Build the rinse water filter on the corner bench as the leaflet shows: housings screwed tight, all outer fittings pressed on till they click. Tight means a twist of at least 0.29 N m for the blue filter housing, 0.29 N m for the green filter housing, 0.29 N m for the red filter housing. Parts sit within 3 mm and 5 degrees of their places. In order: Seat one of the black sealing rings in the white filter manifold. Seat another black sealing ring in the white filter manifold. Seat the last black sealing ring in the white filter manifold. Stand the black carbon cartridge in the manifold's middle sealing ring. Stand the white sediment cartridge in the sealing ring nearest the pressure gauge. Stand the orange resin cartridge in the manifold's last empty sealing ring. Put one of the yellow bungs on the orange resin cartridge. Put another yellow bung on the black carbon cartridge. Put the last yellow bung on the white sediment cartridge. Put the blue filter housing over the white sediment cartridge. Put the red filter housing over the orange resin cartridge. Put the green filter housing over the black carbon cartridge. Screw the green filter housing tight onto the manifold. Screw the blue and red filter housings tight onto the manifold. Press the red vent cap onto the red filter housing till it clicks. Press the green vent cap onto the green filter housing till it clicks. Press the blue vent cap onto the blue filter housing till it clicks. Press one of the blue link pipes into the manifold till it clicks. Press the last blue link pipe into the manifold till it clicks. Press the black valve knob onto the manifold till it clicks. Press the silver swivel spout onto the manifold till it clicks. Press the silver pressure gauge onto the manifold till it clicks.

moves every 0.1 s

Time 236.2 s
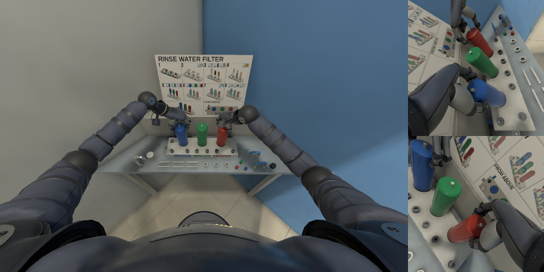C555 R531645359499600500462500592049t507515624i526578625m508579625r490541556l478541551e597613281 L474645359500600500402500478049t522489624i524424625m505425625r490458556l478458551e409602289 E500555

R503500501500532499500t514529494r499502499l500501499 L501500499499532500500t493470494m501513496r500498499
R501499500500526499500t516529494i495484497 L501500498500526500500
R499499498500514499500t518529494i495483497m499487497 L500500498500514500500t487470494
R496499498t519529494m499491498 Lt485469494m502511497
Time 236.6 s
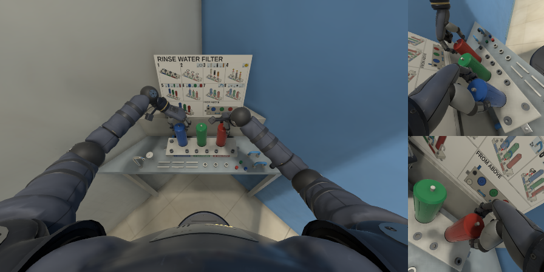C555 R532645359501600500490500600044t508516624i524578625m506573624r490543556l478542551e590617280 L473645359500600500400500506048t525489624i524424625m504427625r490457556l478458551e414599294 E500555

R495499498500501500500 Lt483469493
Lt482469493
R493499498500505501500t518528493 Lt481469493
R493499498500514501500
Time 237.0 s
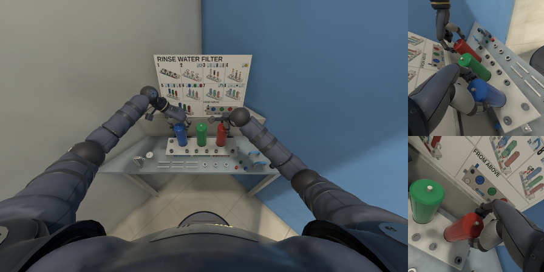C555 R532645359501600500493500600044t509516624i523578625m506572624r489543556l478542551e589617280 L473645359500600500400500505049t523489624i524424625m504427625r490457556l478458551e414599294 E500555

R493499498500516500500t520529493i498482497
R491499498500509500500 Lt482469493
L499500498
hold
Rt521528493i497481496m500496499
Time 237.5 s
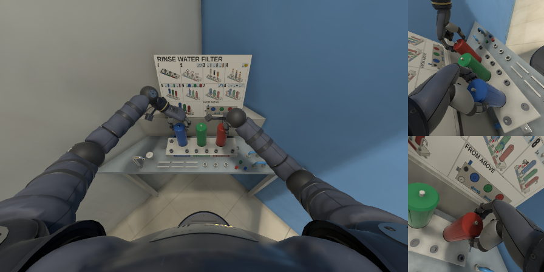C555 R533645359501600500508500600042t509517624i524578625m506571624r489543556l478542551e585619280 L473645359500600500400500505049t521489625i524424625m504426625r490457556l478458551e413599294 E500555

Rt512516498i498490498m500498499
R490499499500501501500t501501500i500499500m500499500
Rt500499500i500501500m500501500
Rt502498500i500503500m500503500
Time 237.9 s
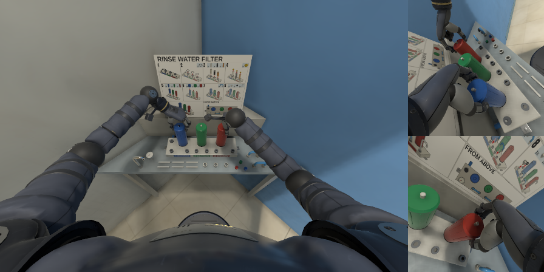C555 R532645359501600500509499600046t506515624i524579625m505573624r489543556l478542551e585619280 L473645359500600500400500505049t520489625i524424625m504426625r490457556l478458551e413599294 E500555

R493499499499493501500t503497500i500504500m500504500
R494499499499476500500t504494500i500507500m501508500r500499502l500499501
R497500499500464500500t508502501i500495500m501501501r501497510l501497509 L500500498t484469492i500516497m503512496
R499500499500460501500t507502501i500495500m501501501
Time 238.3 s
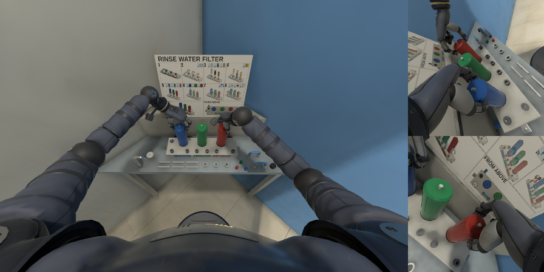C555 R531645359501600500471500596053t512511624i524581626m506579625r490540562l478539556e592616280 L474645359500600500400500505049t519489625i525424626m505426625r490457556l478458551e414599294 E500555

R500499499500467501500m501501501
R500499499500483501500t501506500i499498500m500498500 L500500498
Rt499518498i499493499m500492498r500501499l500500499
R500499499500499500500t500528495i499487498m500487496r500500497l501500497
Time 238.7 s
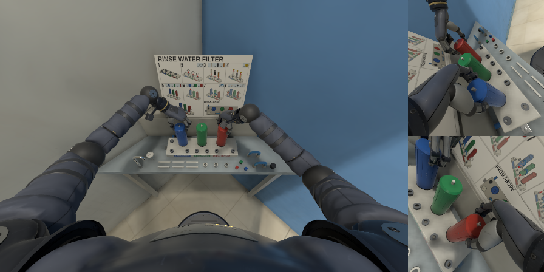C555 R531645359500600500451500587051t515513624i524580625m506579625r490540565l479539559e597612281 L474645359500600500400500505049t519489624i525424626m505426625r490457556l478458551e414599294 E500555

Rt500531494i499485498m500486496
R499499499500499500500t500530493i499484497m500485496r500500497l501501497
Rr500500497
Rl500500498
R499499499500505500500r499500497l500500498
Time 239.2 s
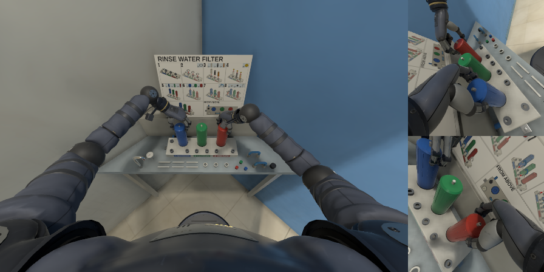C555 R531645359501600500450500587049t514514624i524579625m506578625r491540561l479540555e597612281 L474645359500600500400500505049t519489624i525424626m505426625r490457556l478458551e414599294 E500555

R499499499500516500500
R499499499500525500500t501530493i498485498r500501497l500501498 L500500498
R500499500501528500500
R502499500501524500500t510530494r500501498l500501498
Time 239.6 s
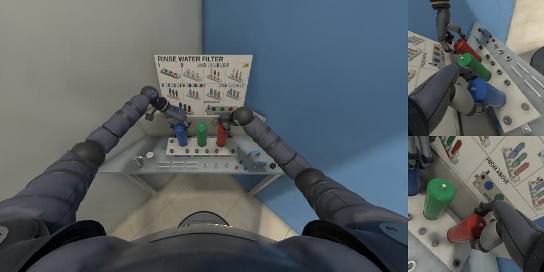C555 R530645359500600500479500598048t503515623i526577625m507578625r490541558l479541553e592617280 L474645359500600500400500505049t519489624i525424626m505425625r490457556l478458551e414599294 E500555

R504499500500513499500t515530494r499501499
hold
Rt517529494r500501499l500501499
hold
